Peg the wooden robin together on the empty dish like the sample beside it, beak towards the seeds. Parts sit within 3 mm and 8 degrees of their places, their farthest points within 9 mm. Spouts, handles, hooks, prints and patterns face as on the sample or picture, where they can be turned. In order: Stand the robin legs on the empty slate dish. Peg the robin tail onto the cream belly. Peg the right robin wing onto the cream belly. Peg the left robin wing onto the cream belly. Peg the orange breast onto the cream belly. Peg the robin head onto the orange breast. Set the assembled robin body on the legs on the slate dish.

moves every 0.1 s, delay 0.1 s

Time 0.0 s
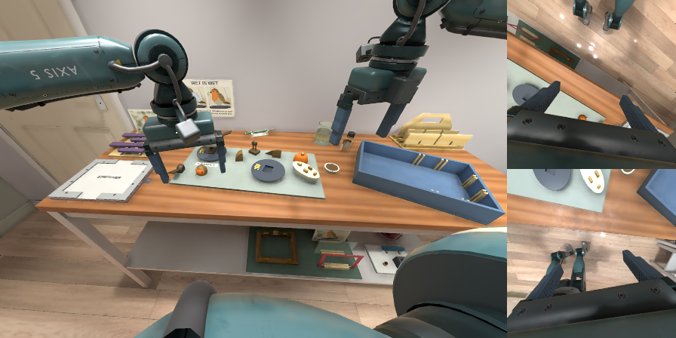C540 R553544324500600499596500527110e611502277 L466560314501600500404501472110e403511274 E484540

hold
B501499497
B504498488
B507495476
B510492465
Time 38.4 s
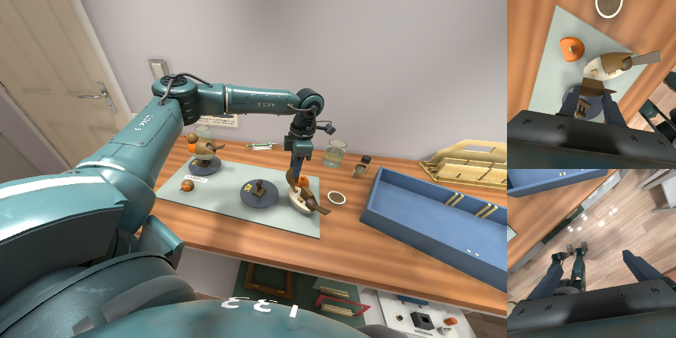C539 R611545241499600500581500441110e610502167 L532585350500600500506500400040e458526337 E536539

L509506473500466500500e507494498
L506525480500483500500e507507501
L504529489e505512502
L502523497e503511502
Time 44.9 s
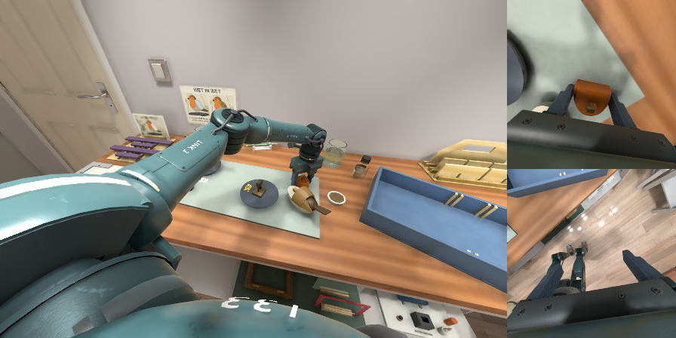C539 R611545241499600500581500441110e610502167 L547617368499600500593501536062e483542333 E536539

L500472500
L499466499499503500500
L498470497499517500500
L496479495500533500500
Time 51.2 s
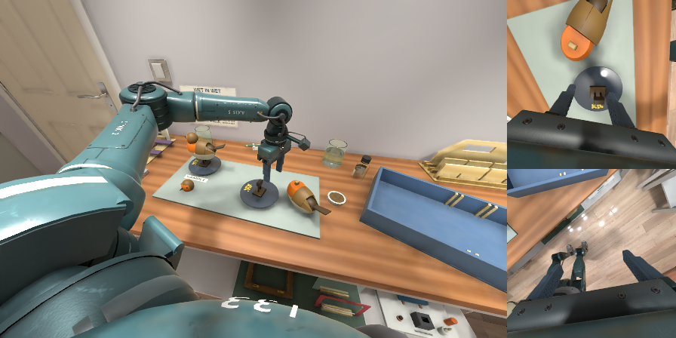C539 R612544241499600500581500441110e610502167 L512592354502600499438500421058e438530336 E536539

L445507508499465501500
L445507507499465501500
L445506507500465501500
L445506508500465501500
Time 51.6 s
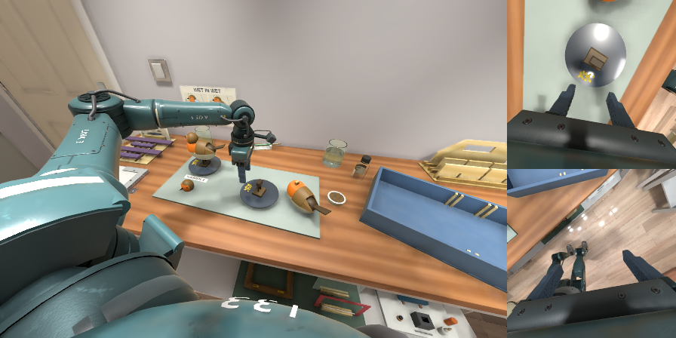C539 R612544241499600500581500441110e610502167 L488595357502600499487500401058e418533329 E536539

L446506508500465501500
L445506508500465501500
L445506508500465501500
L445507508499466501500
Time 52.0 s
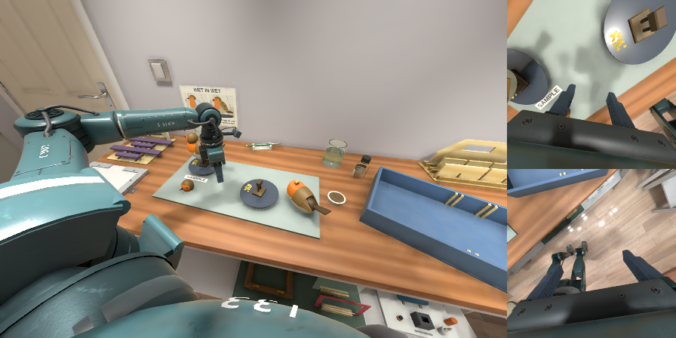C539 R611544241499600500581500441110e610502167 L464598360501600500539500408058e402538317 E536539

L447507507499469501500
L451508507500474501500
L463508505500484501500
L476508503500493501500
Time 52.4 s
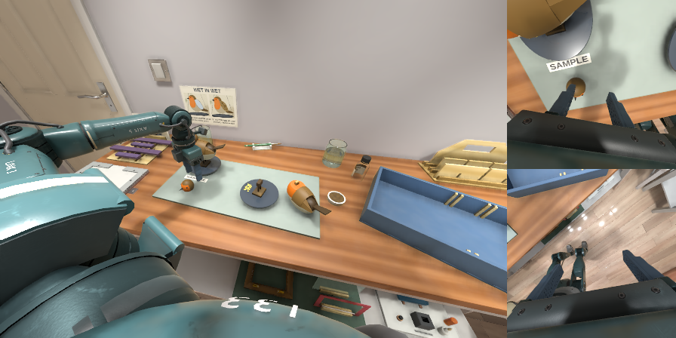C539 R611544241499600500581500441110e610502167 L441601364501600500577499436058e392541307 E536539

L489505502
hold
hold
hold
hold
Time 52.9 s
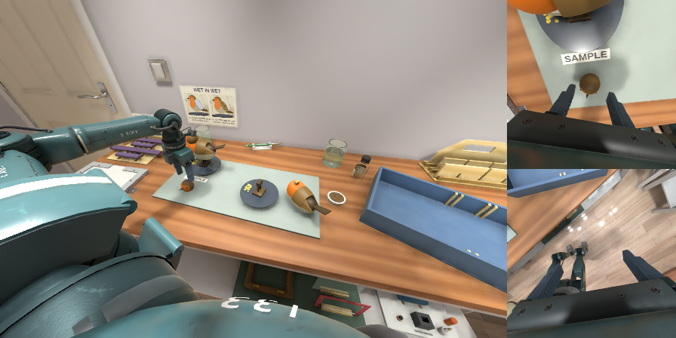C539 R611544241499600500581500441110e610502167 L434603365500600500581500441058e390541304 E536539

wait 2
L498508500500499500500
L497516500501498500500
L497523500
L499525500
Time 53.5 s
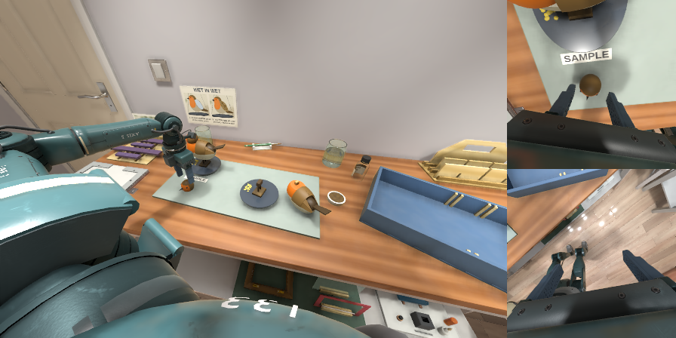C539 R611544241499600500581500441110e610502167 L434606365500600500581500442058e390541304 E536539

L500522500
L500515500500500500477
L500508500
L500504500
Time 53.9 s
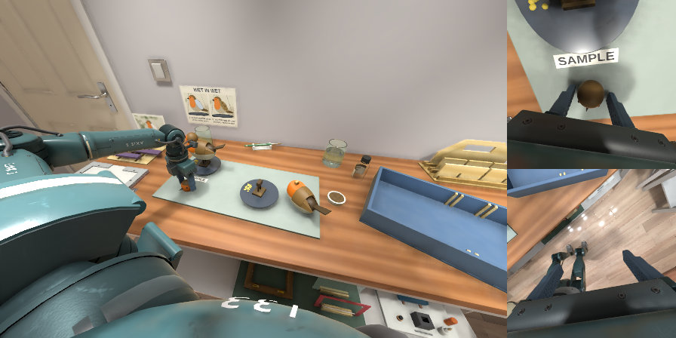C539 R611544241499600500581500441110e610502167 L434615365500600500582500442055e391541305 E536539

hold
hold
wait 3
L503493499
L509484499500502500500
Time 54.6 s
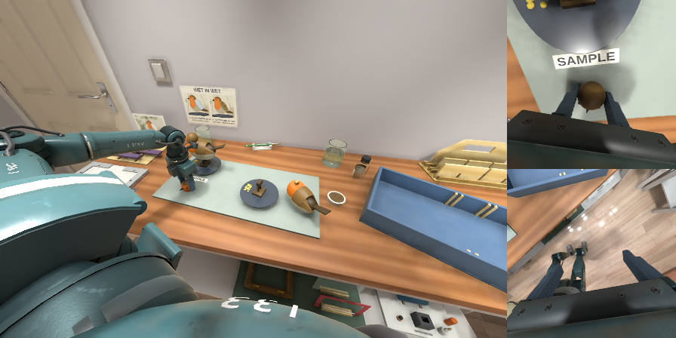C539 R611544241499600500581500441110e610502167 L434616365500600500582501442046e391541306 E536539

L522478498500509500500
L536477496500517500500
L547479494500525500500
L552483493500531500500
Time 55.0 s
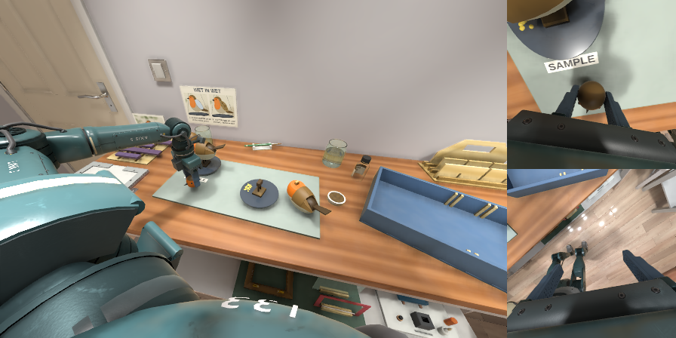C539 R612544241499600500581500441110e610502167 L443608364500600501573501432046e393541308 E536539

Re500500499 L554485493500533500500e525490527
L554485494500534500500
L553484494500534500500
L553487493499534500500
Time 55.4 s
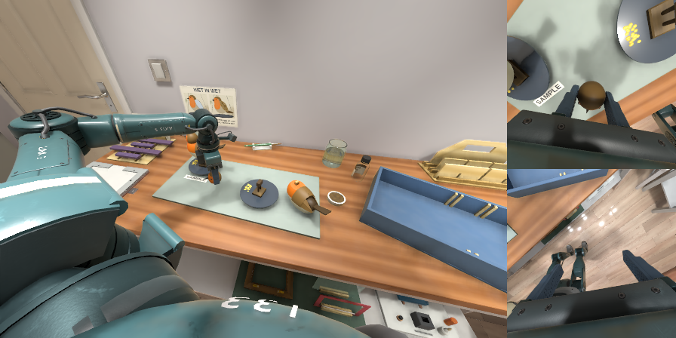C539 R611544241499600500581500441110e610502167 L466601361500600501533501405046e403537319 E536539

L554486493499534500500
L554485494500534500500
L554485494500534500500e541487519
L553486493500534500500e545488517
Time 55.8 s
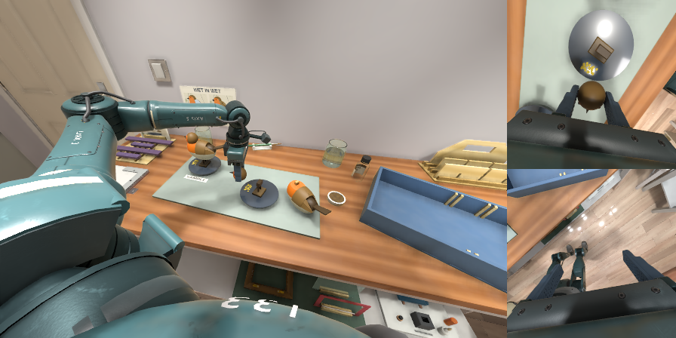C539 R611545241499600500581500441110e610502167 L489595357499600501481501402046e420532330 E536539

L553485494500534500500e546489514
L553486494499534500500e547491511
L554486494500533500500
L553488493500531500500
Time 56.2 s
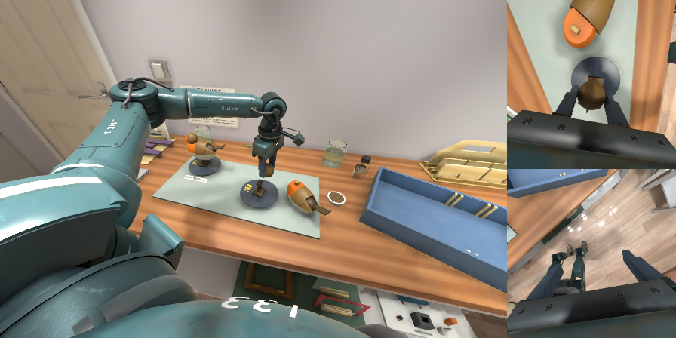C539 R611545241499600500581500441110e610502167 L513589354499600500435500424046e440528336 E536539

L549498494500523500500
L542509495500514499500
L525517497500507499500
L508519499
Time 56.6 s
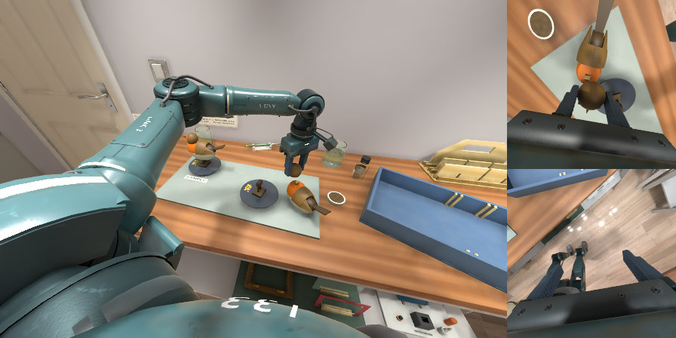C539 R611545241499600500581500441110e610502167 L534588352499600500413499451046e460528337 E536539

L499513500
L498505500
hold
hold
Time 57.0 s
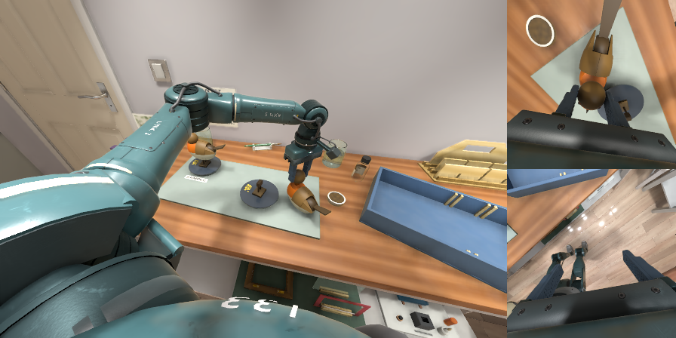C539 R612545241499600500581500441110e610502167 L536593351500600500412500453046e462530337 E536539

hold
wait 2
L500502500
L500504499501499499500
L500505499
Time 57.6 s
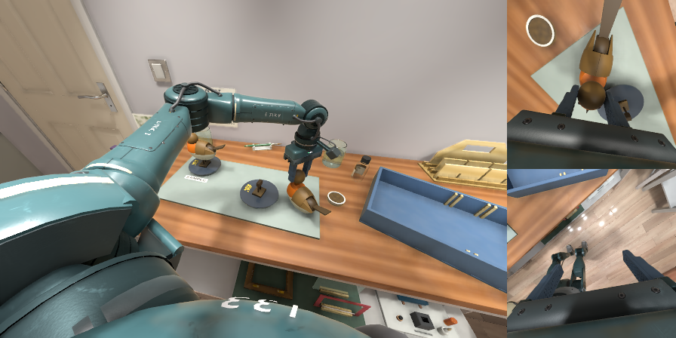C539 R611545241499600500581500441110e610502167 L536593351500600500412500453046e462530338 E536539

L499505500500500500500
L500507500
L500509500
L499510499
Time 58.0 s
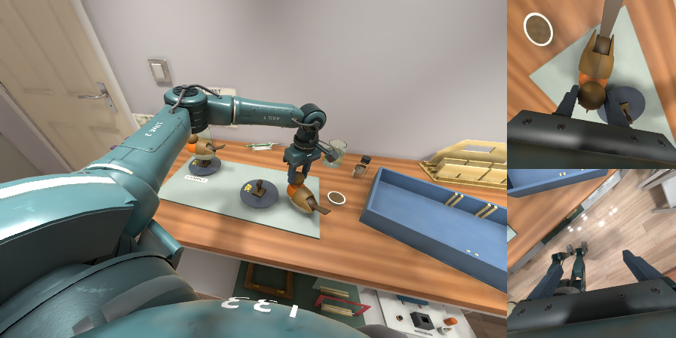C539 R611545241499600500581500441110e610502167 L536596351501600501412501452046e462532338 E536539

L499511500
L499508500
hold
hold
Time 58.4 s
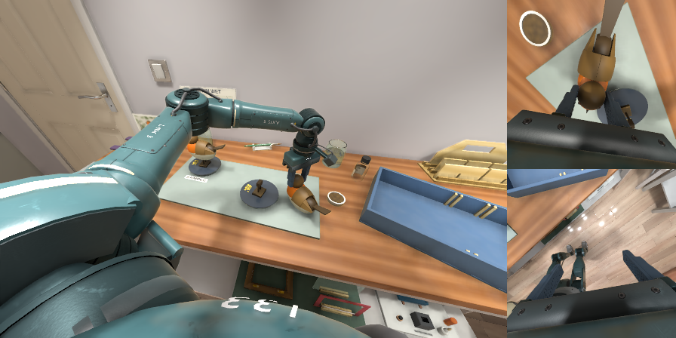C539 R611545241499600500581500441110e610502167 L536598351501600501412501452046e462533338 E536539

L500502500
L500500501500500500511
hold
hold
hold
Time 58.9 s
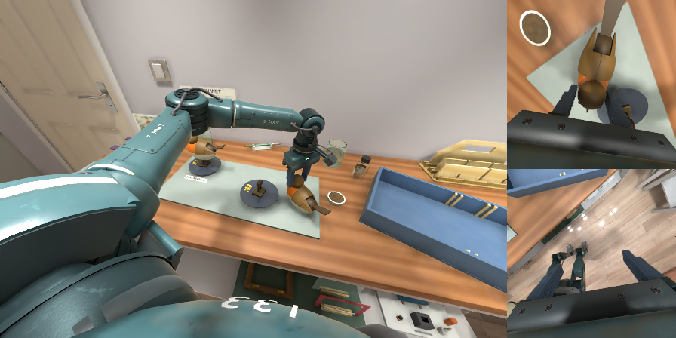C539 R611545241499600500581500441110e610502167 L536598351501600501412501452057e462533338 E536539

hold
L500499500
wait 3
L500492500
L501483499500500500530
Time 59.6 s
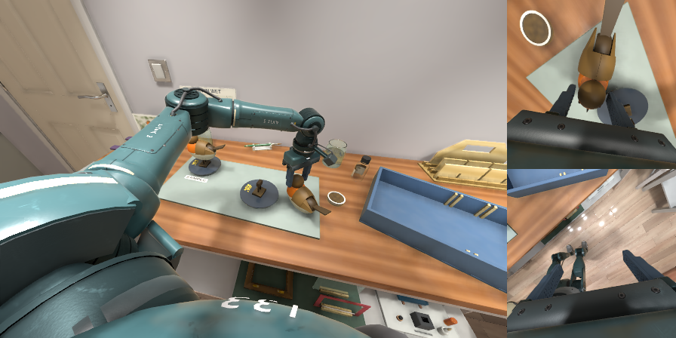C539 R611545241499600500581500441110e610502167 L536598351501600501412501452057e462533338 E536539

L505474491500500501500e505486498
L509474483e508484497
L510495481499500501500e509494498
L508519484
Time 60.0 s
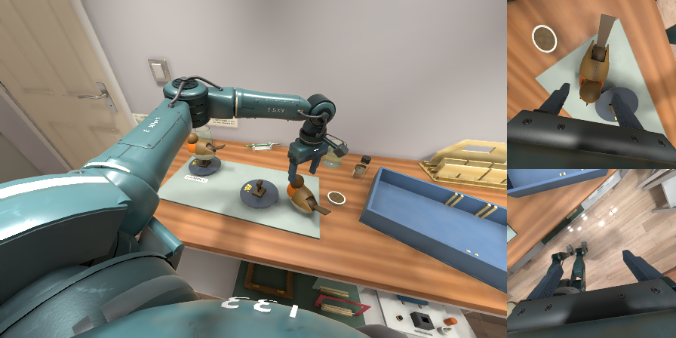C539 R611545241499600500581500441110e610502167 L538588347500600501412501452082e463528337 E536539

L505528491
L502521497
L500511499
L500504500
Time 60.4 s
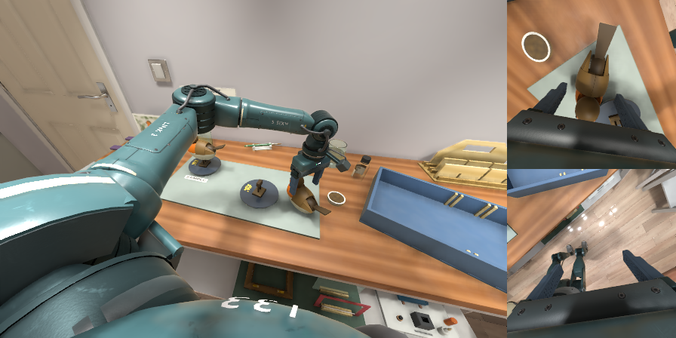C539 R611545241499600500581500441110e610502167 L540598343499600500412500452087e466531337 E536539

hold
hold
hold
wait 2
L500506499500501500500
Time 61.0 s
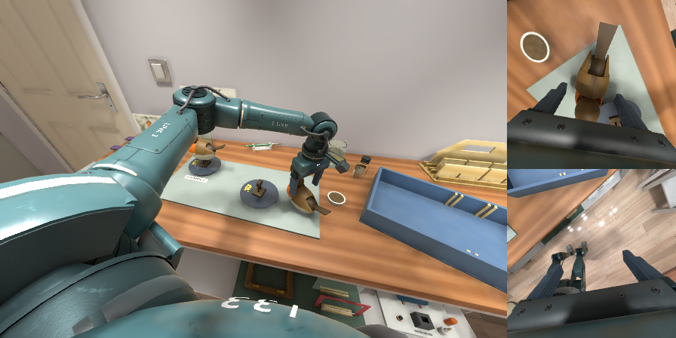C539 R611545241499600500581500441110e610502167 L540598343500600500412500452087e466532337 E536539

L499513499
L499520499
L500522500500500499500
L500519500
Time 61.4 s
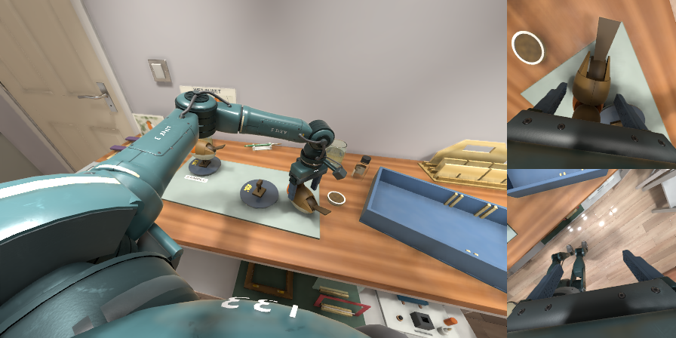C539 R611545241499600500581500441110e610502167 L540605343500600500412500453087e466534337 E536539

L500513500500500500472
L500507500
L500503500
L500501500
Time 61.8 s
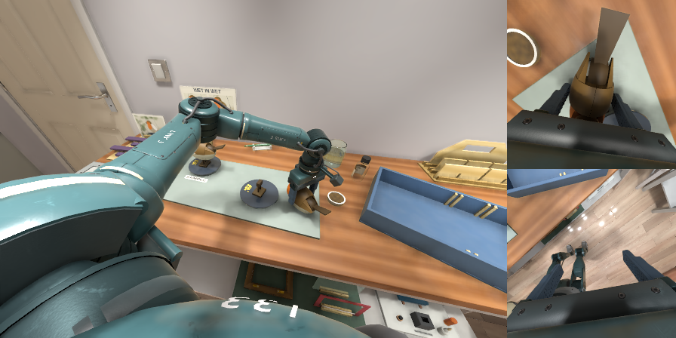C539 R611545241499600500581500441110e610502167 L540609343500600500412500453072e467537337 E536539

hold
hold
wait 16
L498495501
L495488502500498500500
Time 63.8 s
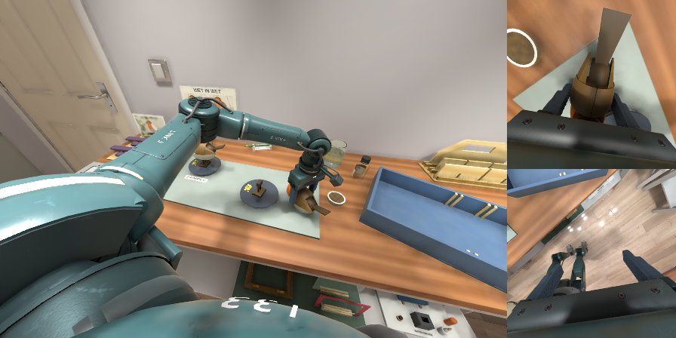C539 R611545241499600500581500441110e610502167 L540609343500600500412500453071e467537337 E536539

L488478504500493499500
L479472507500488500500
L471469510500484500500
L466470511500482500500
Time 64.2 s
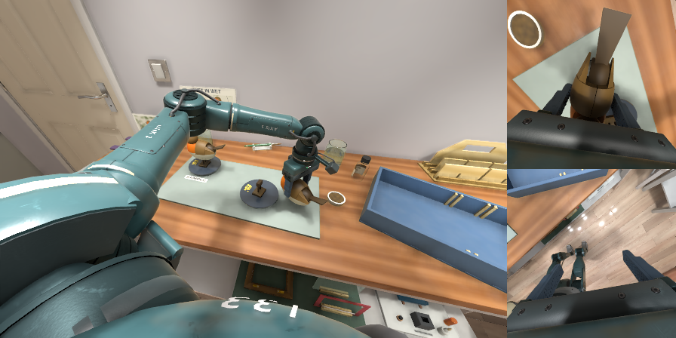C539 R611545241499600500581500441110e610502167 L533600345500600500418500442071e460533338 E536539

L463470512500481500500e464485497
L462470512500481500500e465486495
L462471512500481500500e464489493
L463476512500482500500
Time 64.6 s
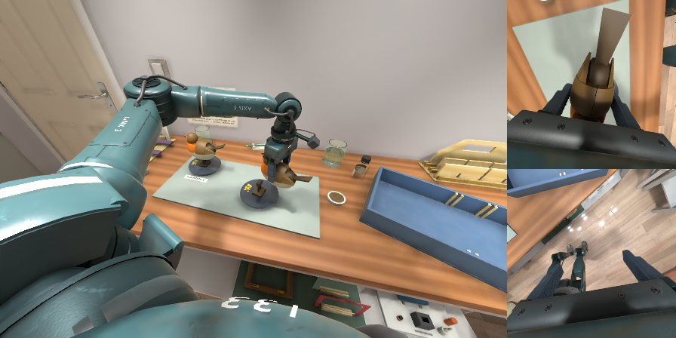C539 R611544241499600500581500441110e610502167 L517587350501600500438501421071e445527337 E536539

L468493510500488501500
L476510507500495501500
L488518504
L497517502
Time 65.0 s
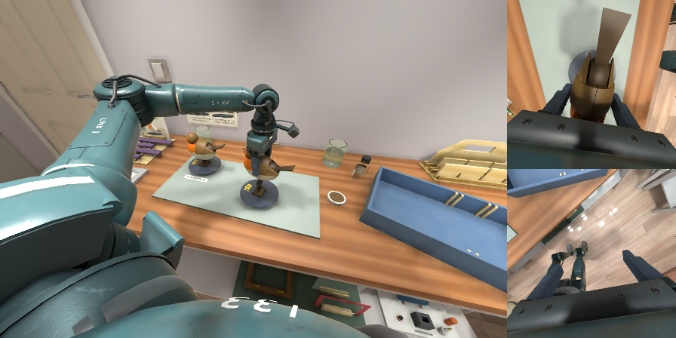C539 R612544241499600500581500441110e610502167 L504585354500600500451500413071e432527334 E536539

L500510500500500500500
hold
hold
hold
hold
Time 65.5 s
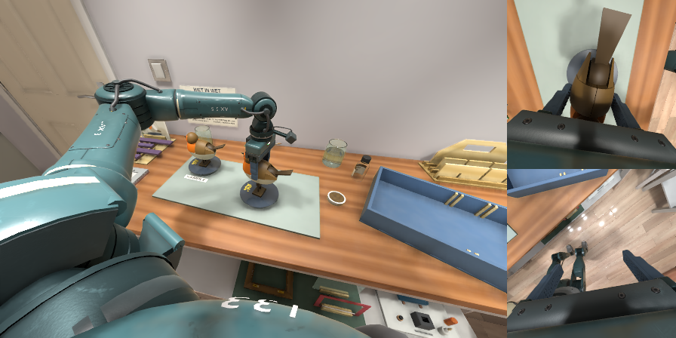C539 R611544241499600500581500441110e610502167 L504589355500600500451500413071e432529334 E536539

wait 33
L500501499
L500502498499499501500
L499504499
L500505500
L500506500
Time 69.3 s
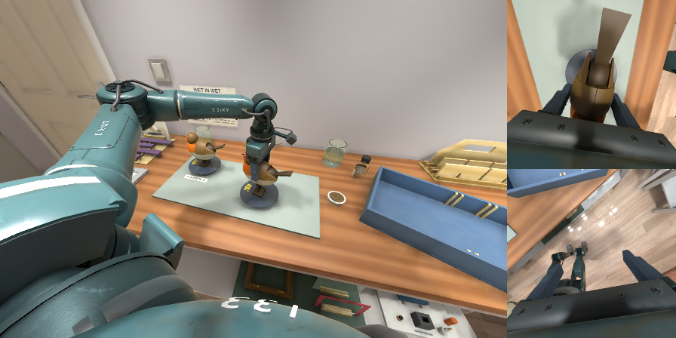C539 R611544241499600500581500441110e610502167 L504590354500600499452499413071e432529334 E536539

L500506500
L500508500
L499510500
L499511500
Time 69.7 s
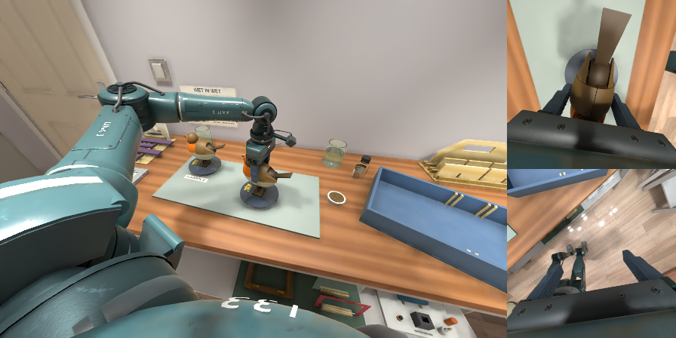C539 R612544241499600500581500441110e610502167 L504592354500600499452499413071e432530335 E536539

L499511500
L499509500
hold
hold
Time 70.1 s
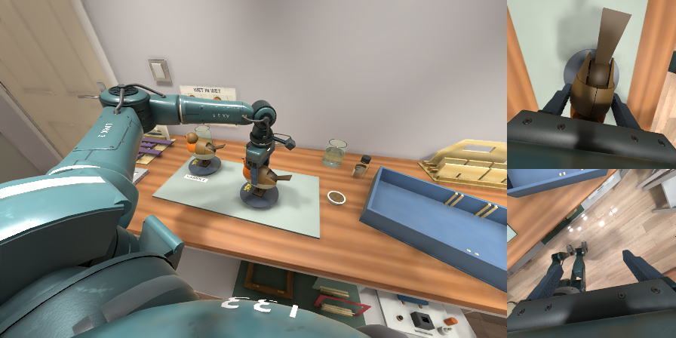C539 R611544241499600500581500441110e610502167 L504594354500600499452499413071e432531335 E536539

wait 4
L498506499
L498507499
L498508500
L498509500
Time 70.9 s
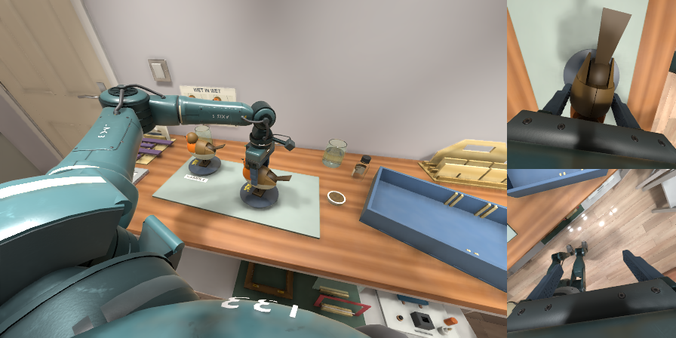C539 R611544241499600500581500441110e610502167 L504595354500600500452500413071e432531335 E536539

L498510500
hold
hold
hold
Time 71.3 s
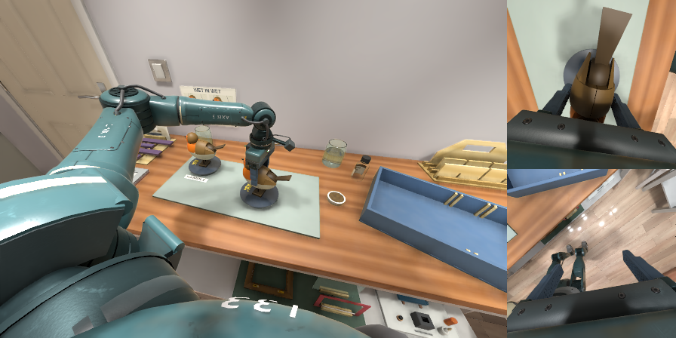C539 R611544241499600500581501441110e610502167 L504595355500600500452500413071e432531335 E536539

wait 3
L499506500
L499503500500500500500
L500501500
L500500500500500500511
L500499500
hold
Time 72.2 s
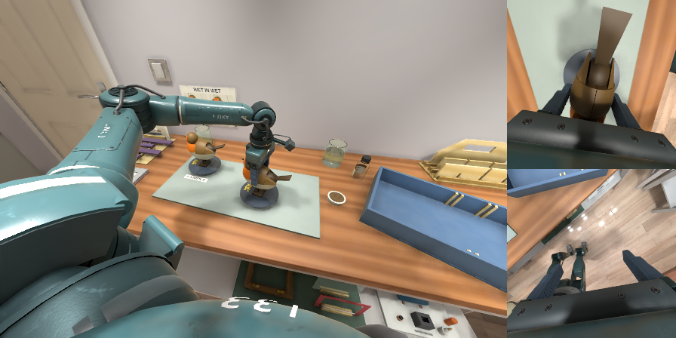C539 R611544241499600500581500441110e610502167 L504595354500600500452500413076e432531334 E536539

hold
hold
hold
L500493500
L500484500
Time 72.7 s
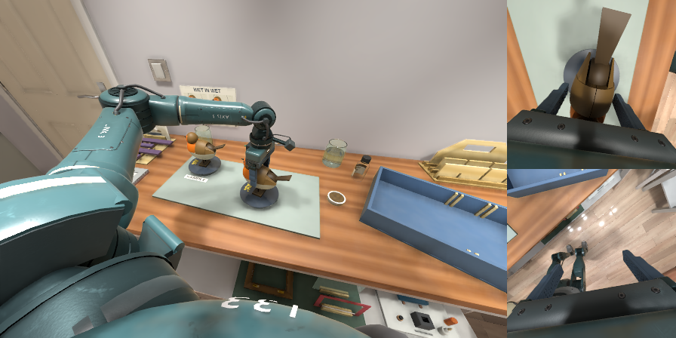C539 R611544241499600500581500441110e610502167 L504595354500600500451500413082e432531334 E536539

L500472500e499487498
L500463500
L499456500
L495455498
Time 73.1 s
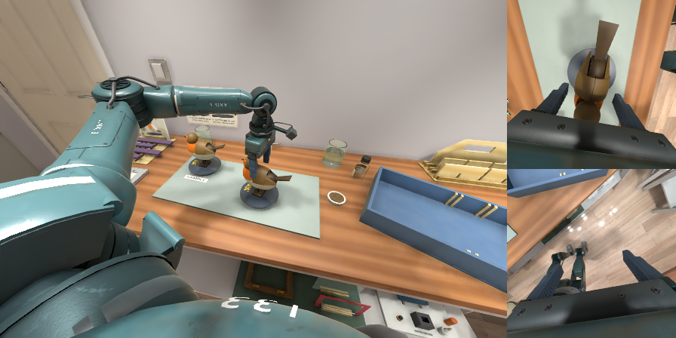C539 R611544241499600500581500441110e610502167 L504584354500600500451500413082e431527334 E536539

L484459494
L472467489
L466476486
L466482487
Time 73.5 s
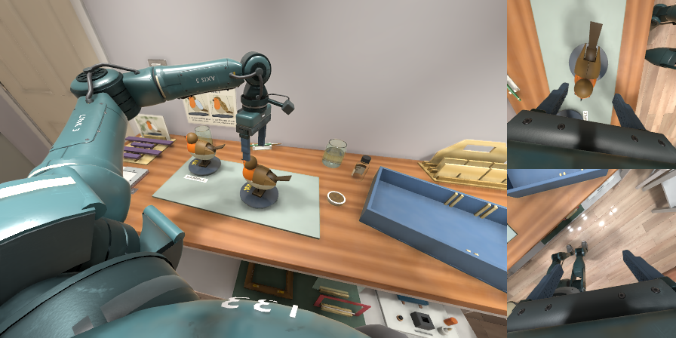C539 R611545241499600500581500441110e610502167 L497566352500600500451500413082e425523331 E536539

L473489490
L482493493
L491497496
hold
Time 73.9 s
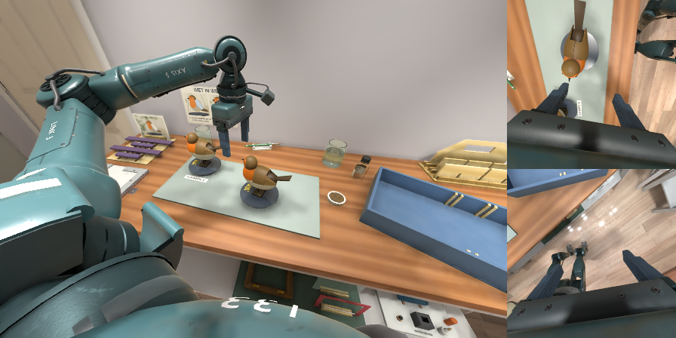C539 R612545241499600500581500441110e610502167 L485560347500600500451500413082e415524326 E536539

hold
hold
hold
hold
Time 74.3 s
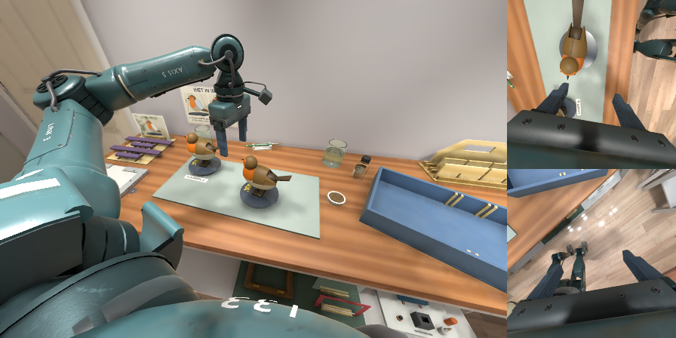C539 R611545241499600500581500441110e610502167 L485560347500600500451500413082e415525326 E536539

hold
hold
hold
hold
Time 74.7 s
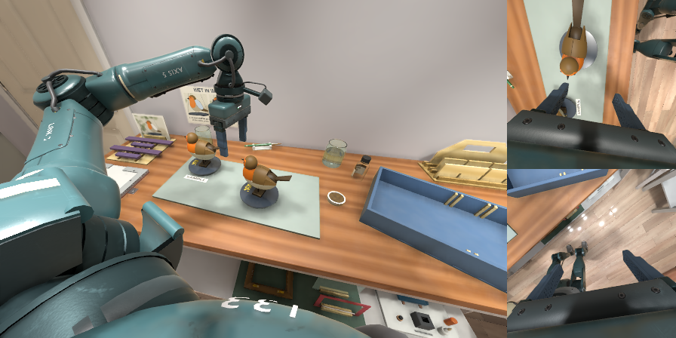C539 R611545241499600500581500441110e610502167 L485560347500600500451500413082e415525326 E536539

done
